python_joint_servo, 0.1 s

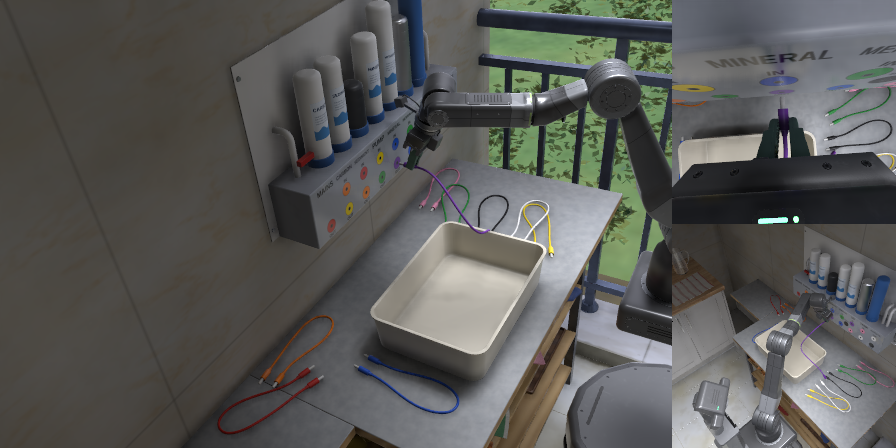R joints -24 37 50 -10 73 26, 699 177 1133, 38 -1 -93, -1 -100 0, 12. Torso joints 403. Base. Camera -15 1428 1992, 51 -64 -58, -83 -54 -13
arm.servo_j([-0.422, 0.637, 0.875, -0.171, 1.280, 0.456])
arm.gripper.move(0.012)
torso.move(0.403)
base.move(0.000, 0.000, 0.000)

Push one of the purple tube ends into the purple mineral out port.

arm.servo_j([-0.416, 0.655, 0.845, -0.170, 1.289, 0.450])
arm.gripper.move(0.000)
